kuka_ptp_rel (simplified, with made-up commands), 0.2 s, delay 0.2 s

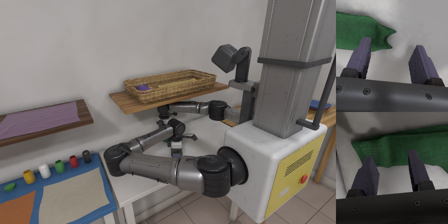R joints 88 -8 -90 41 88 -89 -64, 646 74 56, 1 0 -100, -92 -39 -1, 46. L joints 81 41 -84 125 82 -92 -40, 413 132 44, 3 -2 -100, -84 55 -4, 59. Torso joints 346. Base. Camera -268 561 664, 79 -45 -41, -51 -86 -4

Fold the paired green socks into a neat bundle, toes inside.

R: PTP_REL {A1 0.48, A2 7.67, A3 -0.53, A4 14.87, A5 -0.33, A6 1.09, A7 5.90}
L: PTP_REL {A1 -0.09, A2 0.11, A3 0.11, A4 -0.03, A5 -0.38, A6 0.38, A7 -0.15}
L: GRIP(61.6)
